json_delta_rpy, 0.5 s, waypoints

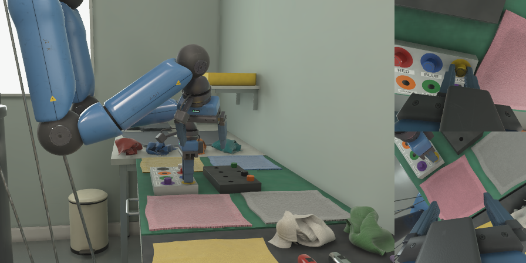R 444 -99 1003, 20 42 -88, 90 -43 0, 94. L 441 125 847, 0 0 -100, 0 -100 0, 23. Base. Camera 246 -1070 1181, 18 97 -15, 98 -18 1

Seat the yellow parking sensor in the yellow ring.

{"right": {"position": {"x": 0.6, "y": -0.1, "z": 0.0}}, "left": {"position": {"x": -0.6, "y": -0.3, "z": -0.2}, "rotation": {"roll": -0.2, "pitch": 0.2, "yaw": 0.3}, "grip": 0.47}, "base": {"forward": 0.0, "left": 0.1, "turn_left": 0.0}}
